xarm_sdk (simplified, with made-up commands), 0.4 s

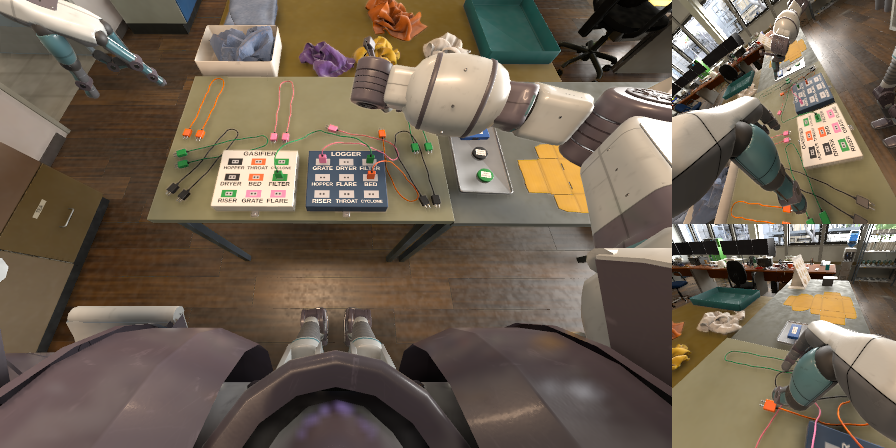R 692 -186 176, 53 3 -85, 4 -100 -1, 19, tips 21 30 154, 23 86 155, 9 54 93. L 560 468 348, 0 0 -100, -26 97 0, 85, tips 22 14 152, 22 -129 153, 8 -54 93. Base. Head 0 69. Camera 91 0 697, 36 0 -93, 0 -100 0
right.set_servo_cartesian([692.3, -186.3, 175.8, -179.3, -32.3, 2.1])
right.set_gripper_position(138)
right.move_thumb(21.4, 30.3, 153.6)
right.move_index(22.8, 85.5, 154.7)
right.move_middle(8.7, 54.4, 92.7)
left.set_servo_cartesian([559.8, 467.7, 347.8, 179.8, 0.2, -164.9])
left.set_gripper_position(610)
left.move_thumb(21.5, 13.9, 151.8)
left.move_index(21.8, -129.4, 152.5)
left.move_middle(8.3, -54.5, 93.1)
base.move(0.0, 0.0, 0.0)
head.move(0.0, 68.7)

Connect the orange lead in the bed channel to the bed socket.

right.set_servo_cartesian([689.6, -186.5, 166.5, -179.3, -32.2, 1.6])
right.move_thumb(21.4, 30.4, 153.6)
right.move_index(22.7, 85.2, 154.7)
right.move_middle(8.6, 53.8, 92.5)
left.set_servo_cartesian([560.0, 467.6, 347.9, 179.8, 0.2, -164.9])
left.set_gripper_position(609)
left.move_thumb(21.5, 13.6, 151.9)
left.move_index(22.6, -129.5, 152.5)
left.move_middle(8.4, -53.9, 93.5)
base.move(-0.2, 0.0, 0.0)
